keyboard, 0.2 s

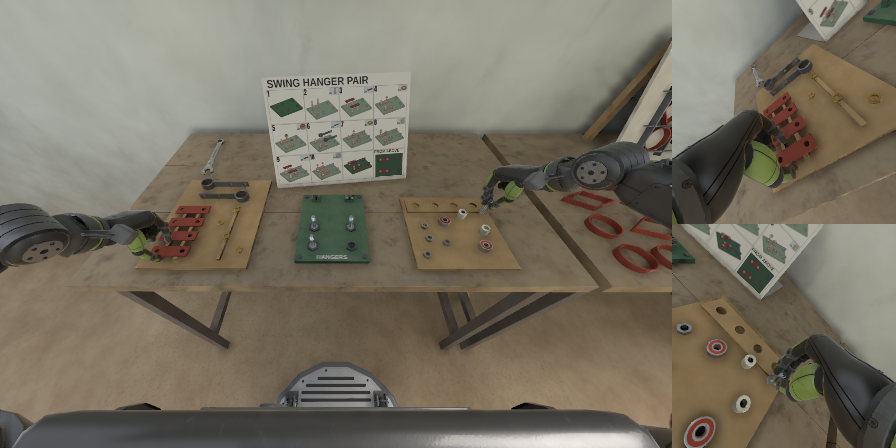R 399 407 416, -1 100 6, -25 -6 97, 0, tips 15 38 124, 24 54 125, 6 52 125, -9 41 60, -21 40 54. L -400 427 290, -1 100 3, 0 3 -100, 21, tips 15 -21 124, 15 -72 126, 6 -43 75, -10 -40 66, -22 -39 60. Base. Head 0 50. Camera 465, 0 77 64, 100 0 0

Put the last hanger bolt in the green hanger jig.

R> a29 r19 s9 x1 ring -1 1 -2 L> x1
